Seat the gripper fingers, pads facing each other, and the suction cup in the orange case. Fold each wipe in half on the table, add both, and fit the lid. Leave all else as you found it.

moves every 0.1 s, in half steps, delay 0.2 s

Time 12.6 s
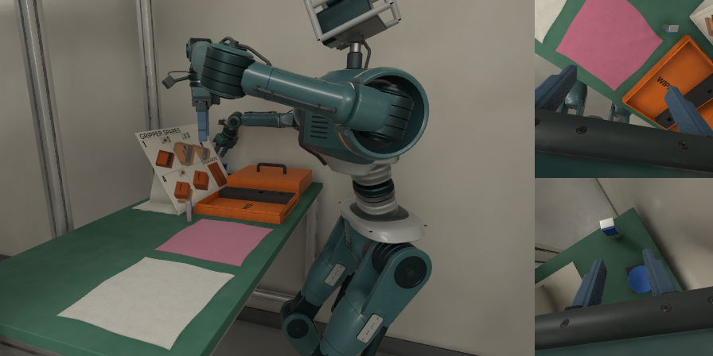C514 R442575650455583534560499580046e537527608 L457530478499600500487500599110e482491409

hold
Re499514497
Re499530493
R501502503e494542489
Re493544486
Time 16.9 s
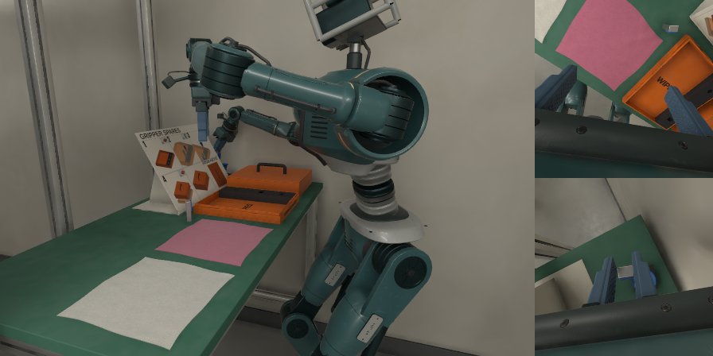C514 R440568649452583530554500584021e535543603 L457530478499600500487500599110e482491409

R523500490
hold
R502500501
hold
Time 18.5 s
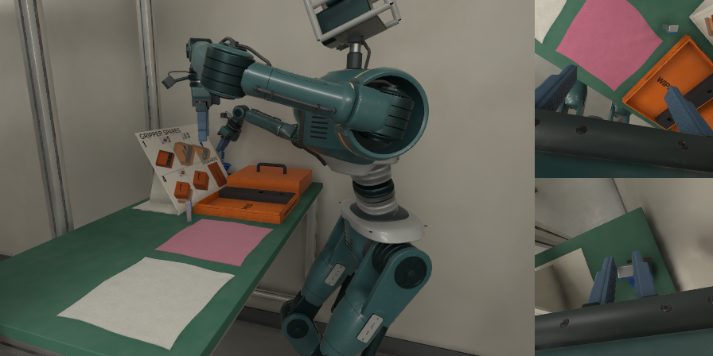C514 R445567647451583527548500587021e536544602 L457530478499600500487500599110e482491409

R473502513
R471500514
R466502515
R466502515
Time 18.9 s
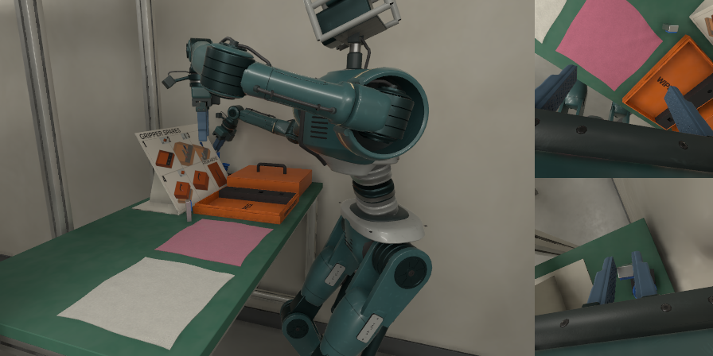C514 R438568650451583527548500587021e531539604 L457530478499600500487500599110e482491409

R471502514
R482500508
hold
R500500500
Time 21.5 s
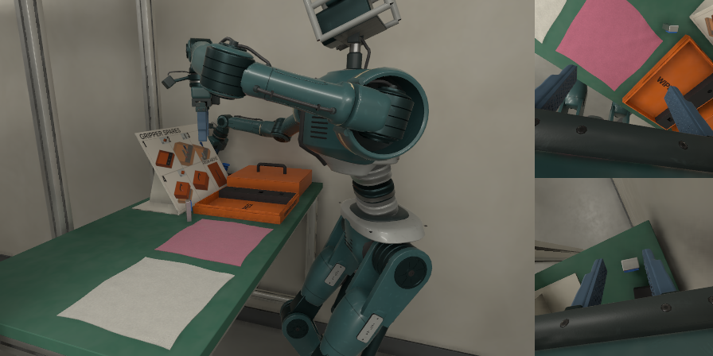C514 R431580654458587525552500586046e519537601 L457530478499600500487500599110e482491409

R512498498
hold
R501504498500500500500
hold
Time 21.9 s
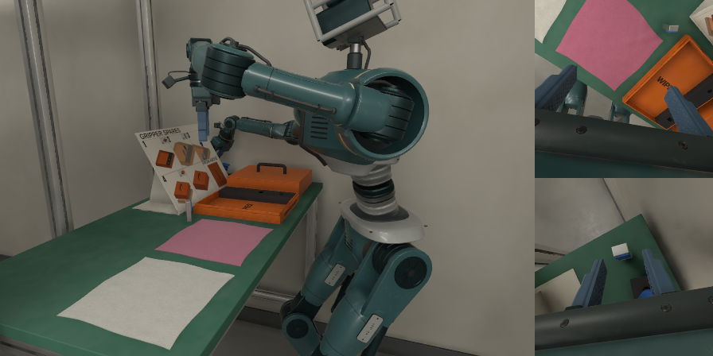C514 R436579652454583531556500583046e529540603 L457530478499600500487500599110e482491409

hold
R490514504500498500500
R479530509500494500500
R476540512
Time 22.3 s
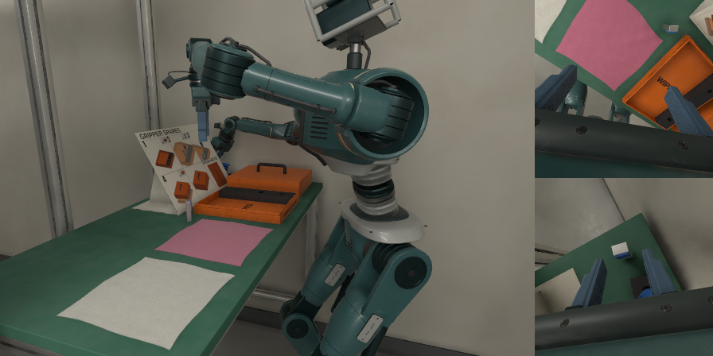C514 R436580651454583531556500583046e529540603 L457530478499600500487500599110e482491409

R478538513
R482530512
R486524509
R491514505
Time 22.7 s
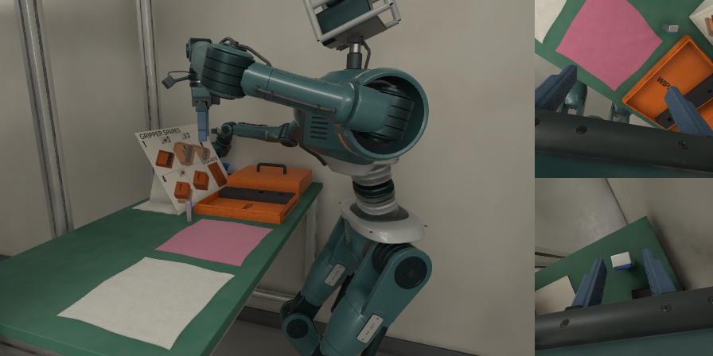C514 R431587654453583530553500585046e523542600 L457530478499600500487500599110e482491409

hold
hold
R502498501500500500460
R502500501500500500460
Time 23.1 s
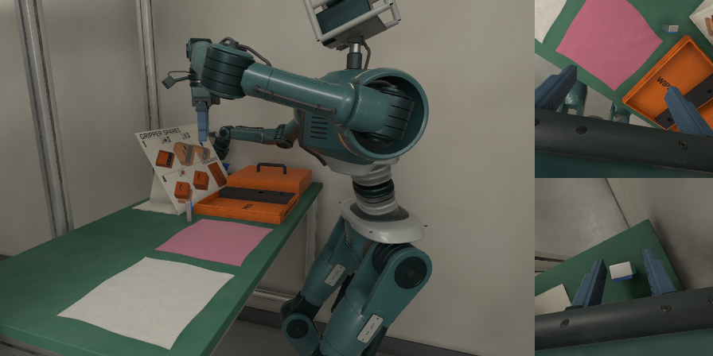C514 R429590655453583530553500585046e519543599 L457530478499600500487500599110e482491409

R500500500500500500460
R500500500500500500464
R500500500
hold
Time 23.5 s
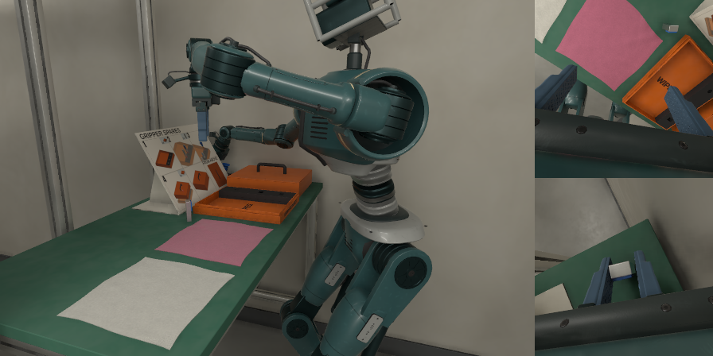C514 R429590655453583530553500585023e519543599 L457530478499600500487500599110e482491409

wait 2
R503466499
R505428498
R505402498
R511398494
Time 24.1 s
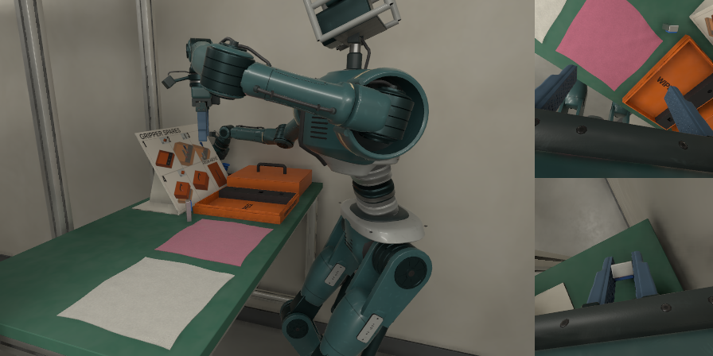C514 R430588655453583530553500585021e520542599 L457530478499600500487500599110e482491409

R529410481500496500500e533484515
R549432470500492500500e550508509
R566458459500490500500e563536499
R582482451500488500500e568558486
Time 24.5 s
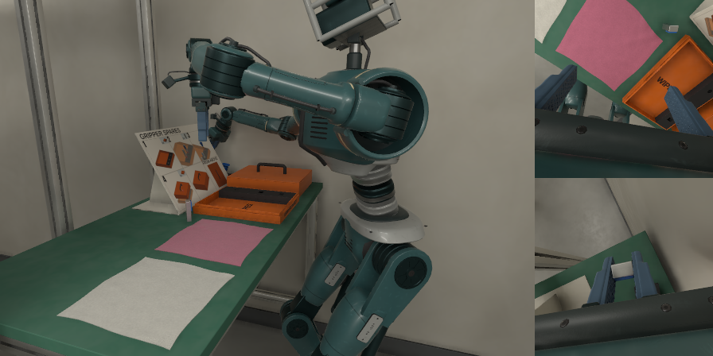C514 R433567653452583530553500585021e525536603 L457530478499600500487500599110e482491409

R577496458498490499500
R557500471499494497500
R528502483
R511502494
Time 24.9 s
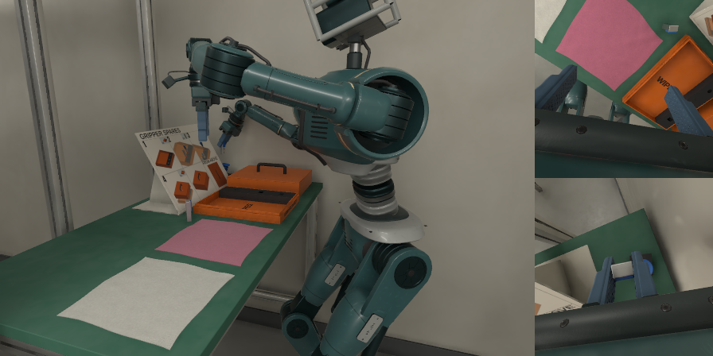C514 R446561644450582526546500589021e538546601 L457530478499600500487500599110e482491409

R503502499
R500502500
hold
hold
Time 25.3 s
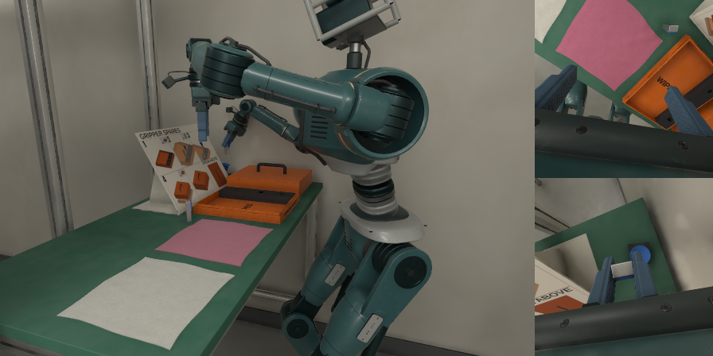C514 R452561641450583525545500589021e541548600 L457530478499600500487500599110e482491409

R511500478502484501500 L506510485500486500460
R521500457502470501500 L511520472500472500460
R526500446500466500500 L514526465500466500460
R526500446500464500500 L515528463500464500460
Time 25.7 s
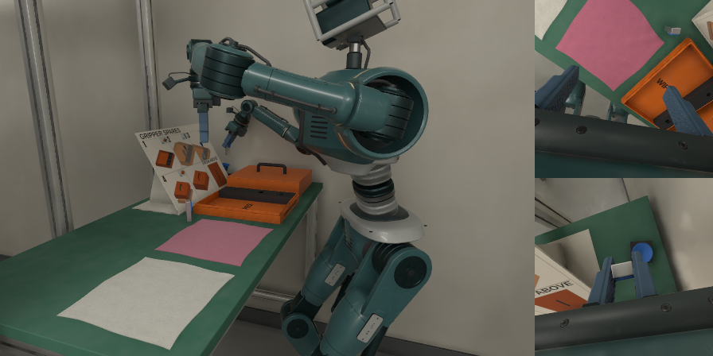C514 R453561638448583521538500593021e542549600 L458531476499600500480500598101e482492407

R526502446500462500500 L515528463500464500460
R527502444500462500500 L515526463500464500463
R527502444500464500500 L515526463498464499500
R528502446500464500500 L515528463501464498500
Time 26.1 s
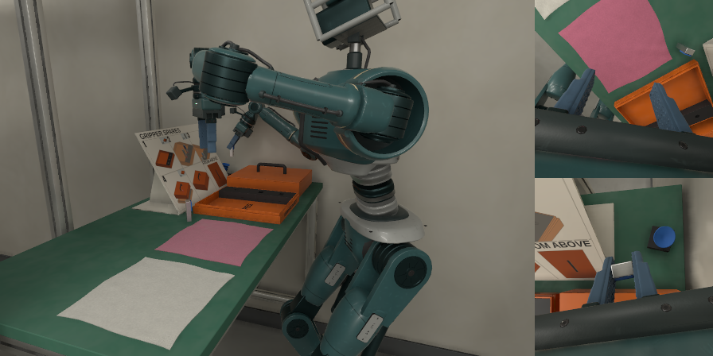C514 R459561626444583507511500599021e547554596 L461537468499600500455499589065e484494398

R528502446500462500500 L514528465501464498500
R529504445498464499500 L515528463500464500500
R527504448499464497500 L515526463500464500500
R526504452500464500500 L515526463498464499500
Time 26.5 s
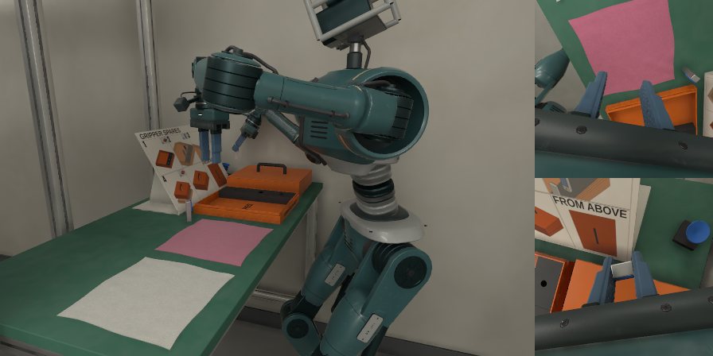C514 R465562614444583491483500599021e552558593 L464543460500600500432499573042e486497390

R524504456500462500500e518498498 L515528463498464499500
R526504457500462500500e524488505 L514528465500464500500
R526502457500464500500e527482509 L514526465500464500500
R524502456500464500500e521486506 L515526463500464500500
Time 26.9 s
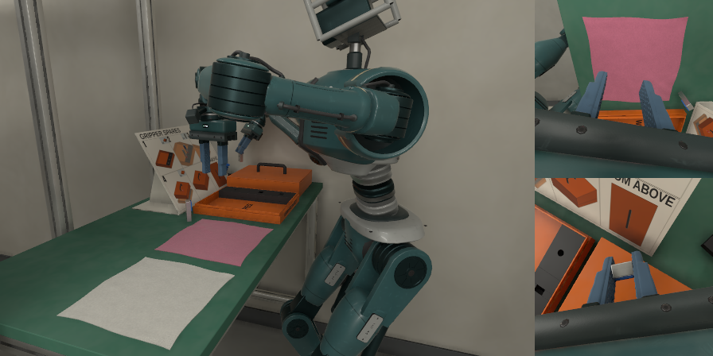C514 R471563604450583476457500590021e555559592 L468549452500600500415500552042e489500381

R524504456500464500500e521484506 L515528463500464500500
R526506457500464500500e525480508 L515528463500464500500
R528504457500464500500e524474510 L515526463500464500500
R527504459500464500500e522472511 L515526463498464499500
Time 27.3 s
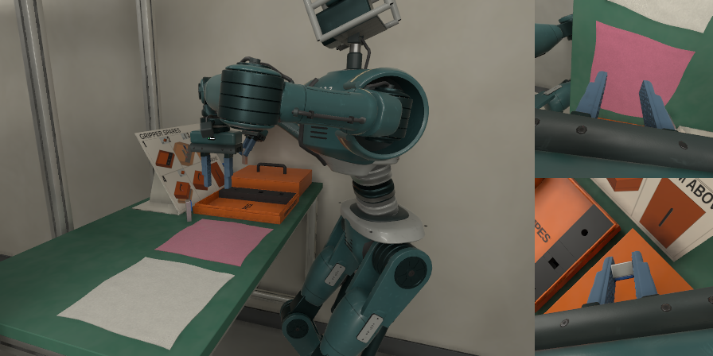C514 R476563594458583463434500575021e560555593 L471555444499600500404499527042e494502373

R527506459500462500500e512482507 L515528463498464499500
R526506461500464500500e506494502 L515526467500466500500
R528506462500464500500e503494503 L511520472500474500500
R528506462501464498500e506484507 L507514481501482498500
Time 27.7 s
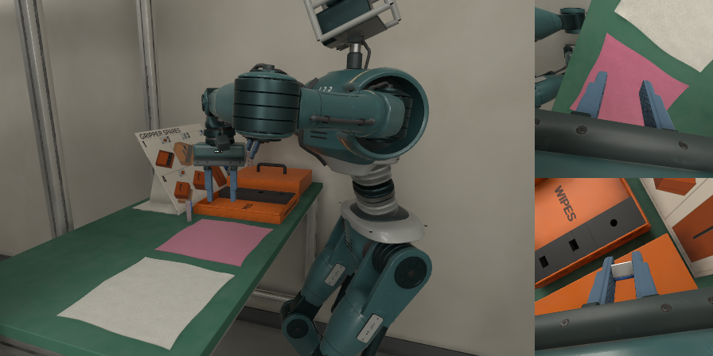C514 R482565585470583453416500554021e565550595 L474561436500600500400500499042e499505366

R527506464500464500500e506474511 L504506491500490500500
R527506464500464500500e507478509
R529508464500462500500 L500500500500500500500
R529508466500462500500 L500500500
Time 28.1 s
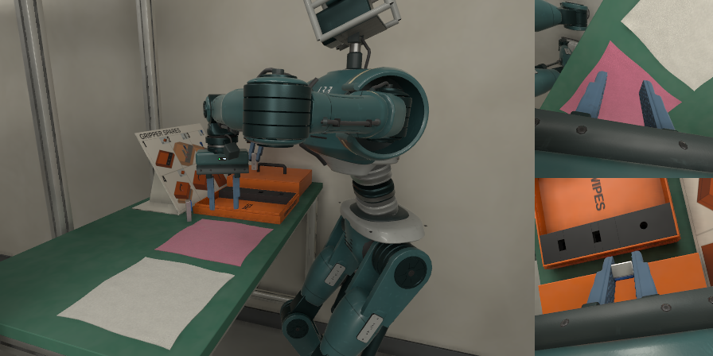C514 R488566577484583447404500529021e566547596 L475564432500600500401500487042e503507363

R528508468500464500500
R528508468500464500500
R529508471500464500500
R529508471500464500500
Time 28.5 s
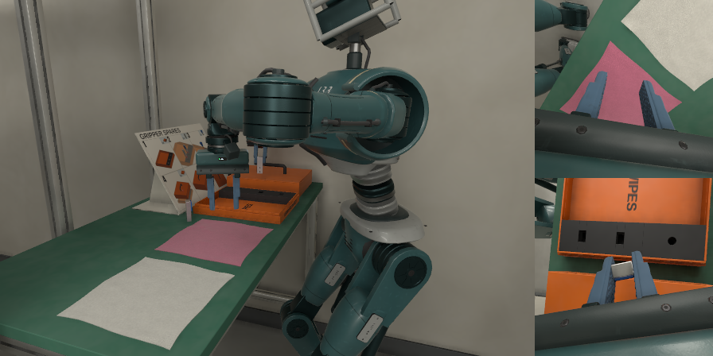C514 R494568569499583444400500502021e566546597 L475564432500600500401500488042e503507363

R529508471500464500500
R529508471500464500500
R528510472500464500500
R526510474500464500500e489484513
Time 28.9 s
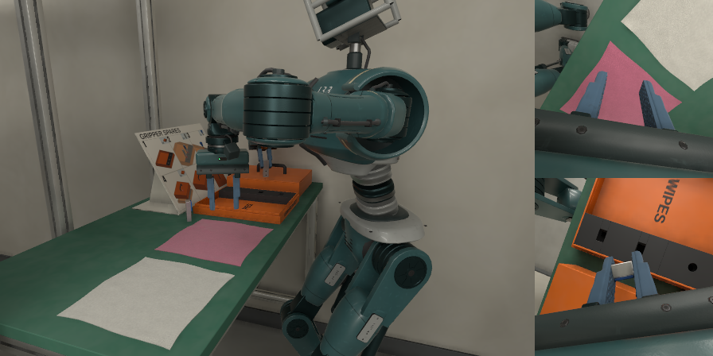C514 R501569563514583446403500474021e565545598 L475564432500600500401500488042e503507363

R525510475502462501500
R523510479502462501500
R519508484500464500500
R519506486500464500500
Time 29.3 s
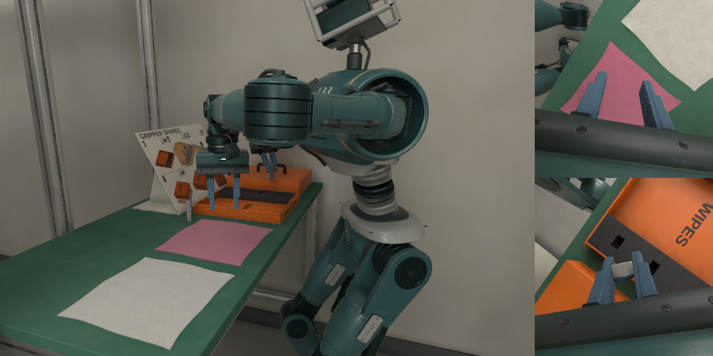C514 R506572557529583453415500448021e562542601 L475564432500600500401500488042e503507363

R519508486500464500500
R518508488500464500500
R516508487500464500500
R516508487500464500500
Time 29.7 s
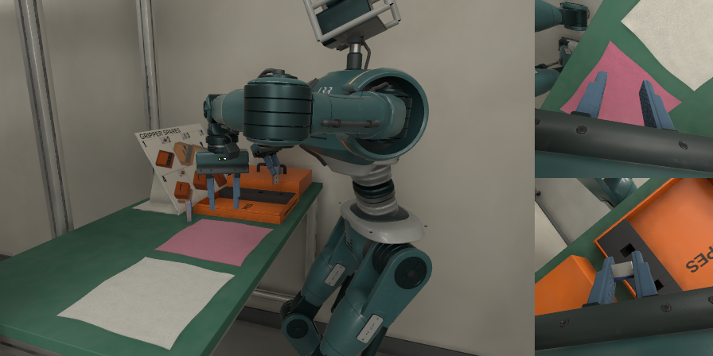C514 R511574554541583462432500427021e557539603 L475564432500600500401500488042e503507363

R517508490500464500500
R517508490500466500500
R513508490500470500500
R510506491500476500500
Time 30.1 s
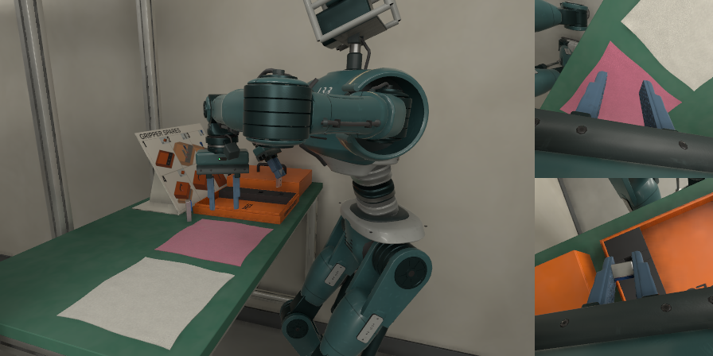C514 R514575552549583473452500412021e551535606 L475564432500600500401500488042e503507363

R506502496500488500500
R503500499500496500500
R500500500
hold
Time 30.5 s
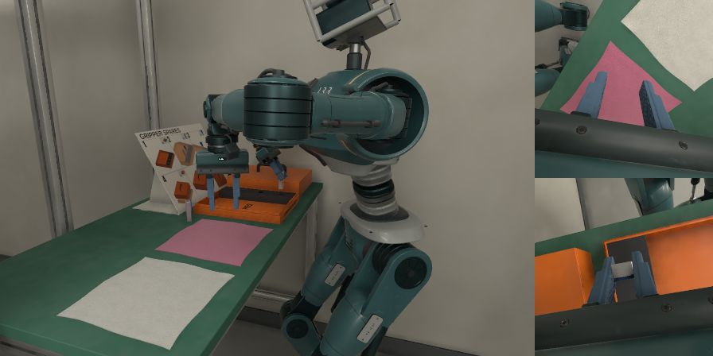C514 R516576550553583482468500405021e545531607 L475564432500600500401500488042e503507363

R498502499
R500512494499502497500
R504520491
R502522494e493490501
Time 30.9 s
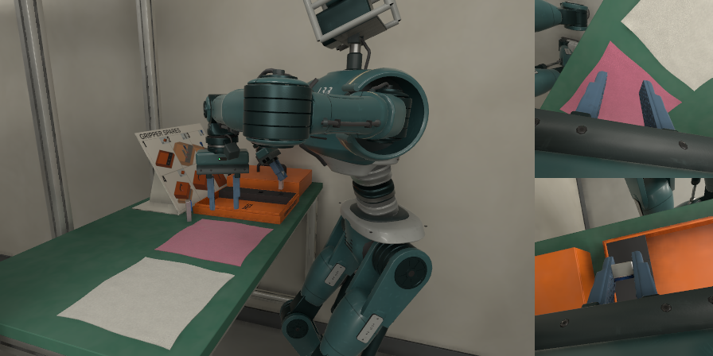C514 R516577550553583482468500405021e545530607 L476564432500600500401500488042e503507363

R501518498e495490502
R500518500500502500500
R500520500
R498522499
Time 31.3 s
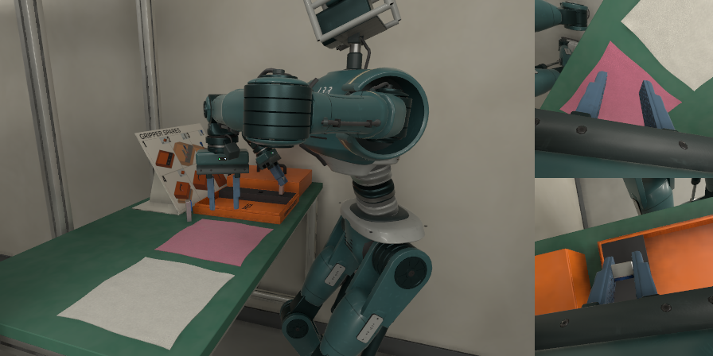C514 R517581549554582481467500405021e543528608 L476564432500600500401500488042e503507363

R498522499
hold
R500504500
hold
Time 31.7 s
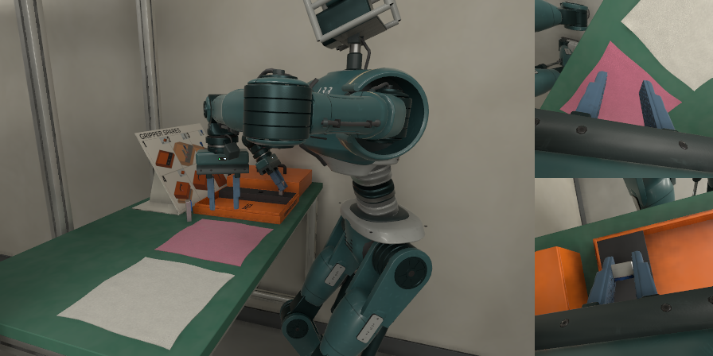C514 R517586549554582481467500406021e542527608 L475564432500600500401500488042e503507363

hold
R500504500500500500515
hold
hold
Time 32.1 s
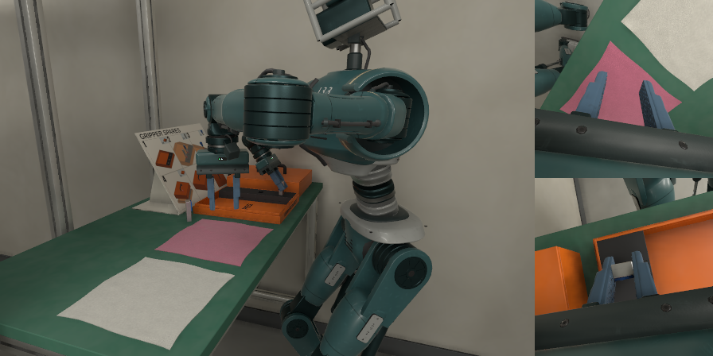C514 R517586549554582481467500406021e542527608 L476564432500600500401500488042e503507363

hold
hold
hold
R490468503
R478436506
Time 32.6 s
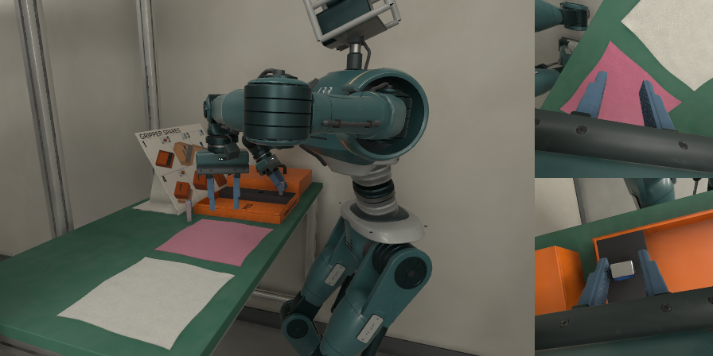C514 R517586549554582481467500406036e542527608 L476564432500600500401500488042e503507363

R470418510
R470414512
R475428509
R483452506
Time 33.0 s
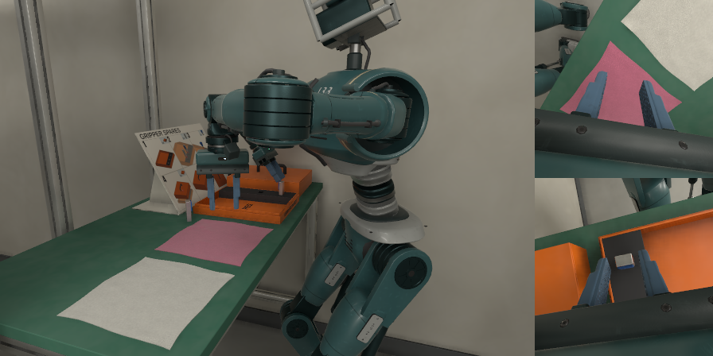C514 R513575550554582481467500406036e541527608 L476564432500600500401500488042e503507363

R490476503
R497492501
hold
hold
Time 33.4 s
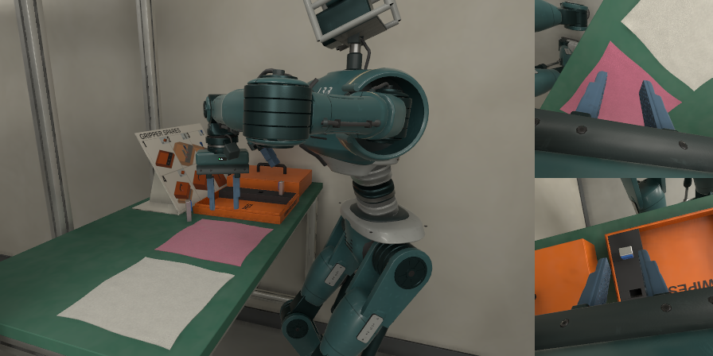C514 R508564551554582481467500406036e537524609 L475564432500600500401500488042e503507363

hold
R498500499500502500500
R494502498498506499500
R489504496497510501500
R485508494497514501500
R481510493497520501500e504520495
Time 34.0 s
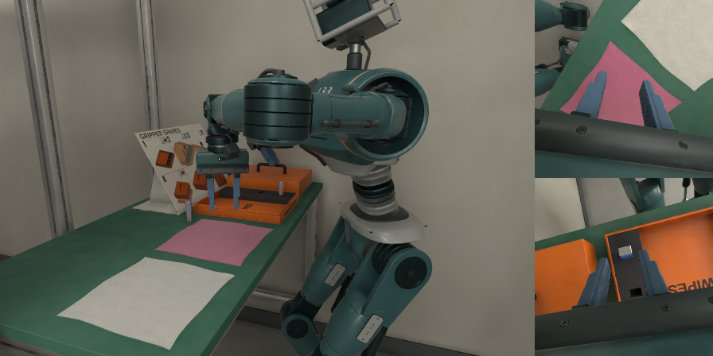C514 R508564551554582480465500406036e537524609 L475564432500600500401500488042e503507363

R476510490498524499500e504530495
R472512489496526499500e501534492
R467514485494530500500e502536490
R462516481494532500500e498540488
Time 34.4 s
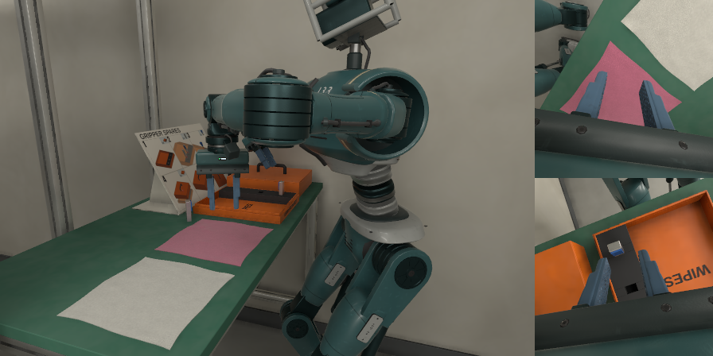C514 R504566549550582471452498412036e538528608 L475564432500600500401500488042e503507363

R458516477493532497500e493544486
R453516473491534494500e488548482
R449516467490536492500e483552478
R445516461490534492500e475550475
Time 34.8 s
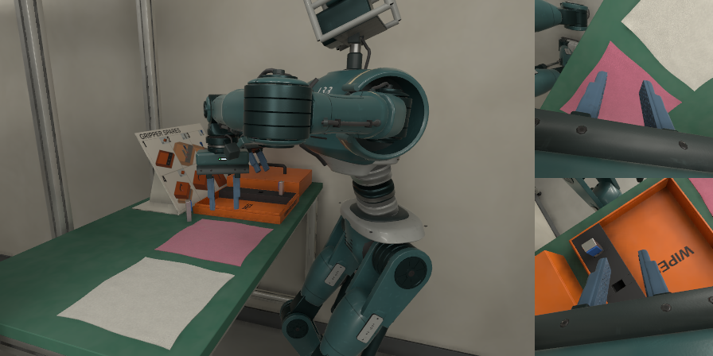C514 R496569545543579457433496426036e537536605 L476564432500600500401500488042e503507363

R441514453491532490500e468548472
R439512448490532487500e461546469
R436510440491530486500e454544464
R435506435492528482500
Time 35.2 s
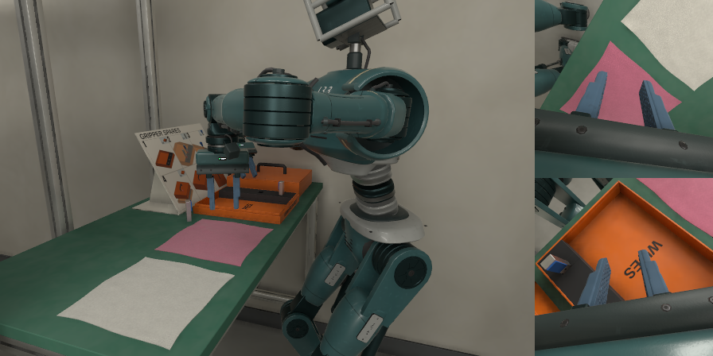C514 R484573537535573442416497445036e531547600 L475564432500600500401500488042e503507363

R439504432497526480500
R446502431503524475500e433520458
R450502431511522472500e428508459
R458502434520522467500e425498457
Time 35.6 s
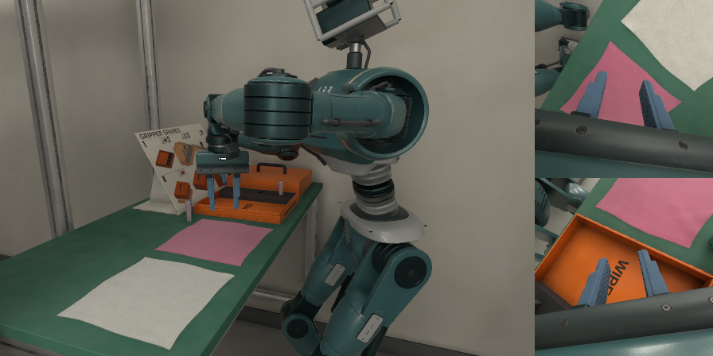C514 R470574523531566431407507464036e519555591 L475564432500600500401500488042e503507363

R464500440529522466500e425490455
R468500446536524465500e426482458
R469502453543526468500e428472459
R472500463548528472500e432464460
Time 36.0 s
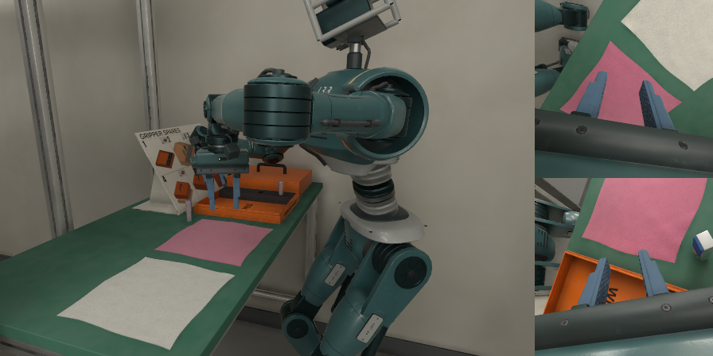C514 R460575509536567436407533482036e503556582 L475564432500600500401500488042e503507363

R471498471550530477500e438456462
R470496477550532481500e441452464
R468492483551534486500e448450464
R468490489550534492500e453448466
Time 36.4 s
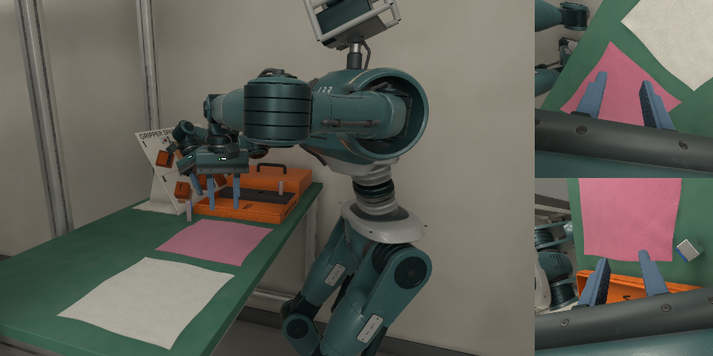C514 R454575500540579453417553516036e488548573 L475564432500600500401500488042e503507363

R467488496548534498500e459446468
R467484502547536501500e464446471
R466482504543536504500e470446473
R467482506538534507500e475450475
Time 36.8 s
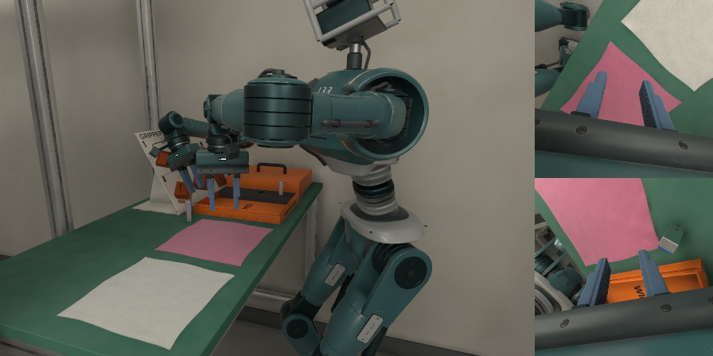C514 R447573498537590475429544555036e477537565 L476564432500600500401500488042e503507363

R470480510533530509500e480452479
R474480511529528509500e485458483
R476482512524524510500e489468485
R478484511520520508500e491472486
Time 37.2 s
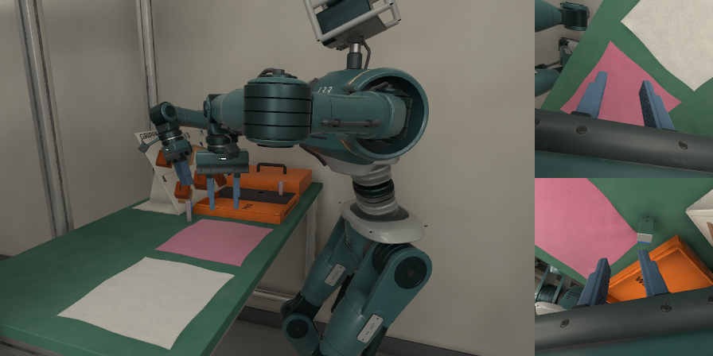C514 R440569500529596495446521581036e472526560 L475564432500600500401500488042e503507363

R484486507516516509500e492474488
R489488506510512506500e496484494
R494492504507508505500e496490494
hold
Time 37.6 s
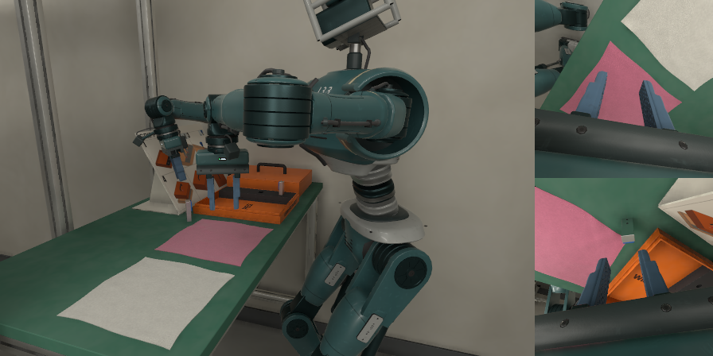C514 R435565502522597507459503591036e469519557 L475564432500600500401500488042e503507363

R500500500500500500500
hold
hold
R504532501500502500508e500498504
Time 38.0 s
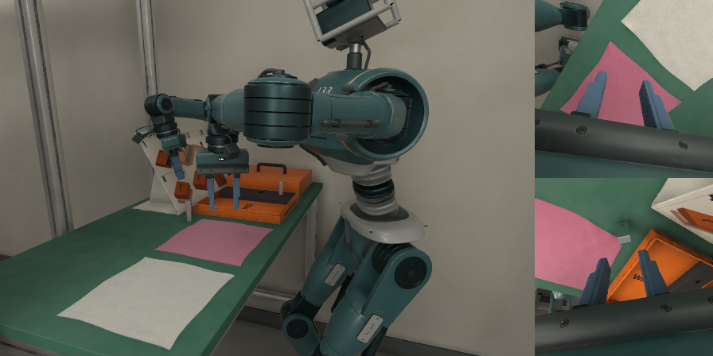C514 R434564502521597509462500592036e469518557 L475564432500600500401500488042e503507363

R509564504e506508513
R512580507500504500500e507524514
R512582507500504500500
R512572507
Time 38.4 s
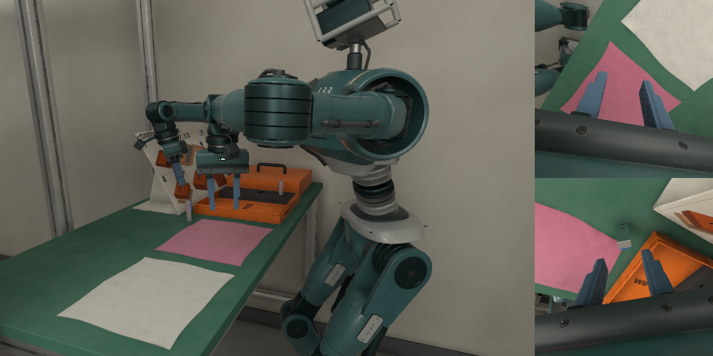C514 R435571503521597509463500593044e470518558 L475564432500600500401500488042e503507363

R511558504500502500500
R509546504
R507538503
R506522502
